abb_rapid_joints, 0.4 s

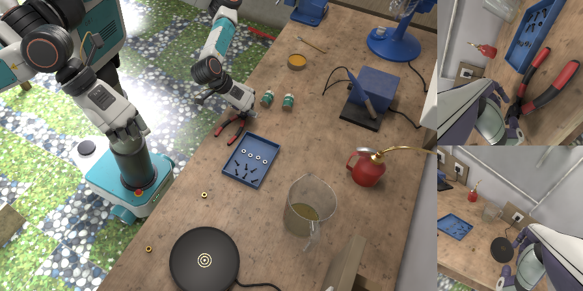R joints 138 80 -109 125 85 -80 52, 432 -311 328, 2 8 -100, 99 -10 1, 20, tips 16 21 105, 17 75 106, 6 36 87, -9 31 78, -19 32 71. L joints 64 32 -84 109 22 -97 62, 515 109 17, 2 41 -91, -100 6 0, 13, tips 18 -25 105, 19 -72 105, 7 -33 76, -8 -29 69, -17 -31 60. Torso joints 461. Camera 805 -608 905, -27 51 -82, 88 48 1
T_ROB_R: MoveAbsJ [137.9,80.4,-108.8,125.1,85.2,-80.3,52.3], vmax, fine, tool0;
T_ROB_R: g_MoveTo 20.1;
T_ROB_R: Set_thumb [16.5,20.8,105.3];
T_ROB_R: Set_index [16.6,75.5,106.2];
T_ROB_R: Set_middle [6.1,36.3,86.6];
T_ROB_R: Set_ring [-8.8,31.4,78.3];
T_ROB_R: Set_little [-18.7,32.2,70.9];
T_ROB_L: MoveAbsJ [64.0,31.7,-84.1,109.0,22.1,-97.2,62.4], vmax, fine, tool0;
T_ROB_L: g_MoveTo 12.6;
T_ROB_L: Set_thumb [18.1,-24.7,104.6];
T_ROB_L: Set_index [19.3,-71.8,105.1];
T_ROB_L: Set_middle [6.6,-32.7,76.3];
T_ROB_L: Set_ring [-7.7,-29.2,69.3];
T_ROB_L: Set_little [-17.1,-31.3,60.1];
Set_torso [460.8];

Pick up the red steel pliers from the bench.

T_ROB_R: MoveAbsJ [134.0,78.0,-110.6,129.7,80.0,-76.3,63.2], vmax, fine, tool0;
T_ROB_R: g_MoveTo 5.3;
T_ROB_R: Set_thumb [16.7,28.0,103.2];
T_ROB_R: Set_index [17.6,66.0,103.5];
T_ROB_R: Set_middle [6.1,36.0,86.0];
T_ROB_R: Set_ring [-8.8,31.4,77.5];
T_ROB_R: Set_little [-17.7,32.2,69.8];
T_ROB_L: MoveAbsJ [70.0,36.0,-79.6,115.2,29.8,-100.8,59.9], vmax, fine, tool0;
T_ROB_L: g_MoveTo 19.5;
T_ROB_L: Set_thumb [16.6,-20.1,105.0];
T_ROB_L: Set_index [17.3,-76.8,105.1];
T_ROB_L: Set_middle [6.7,-35.9,86.3];
T_ROB_L: Set_ring [-8.4,-31.2,75.7];
T_ROB_L: Set_little [-17.1,-30.7,66.2];
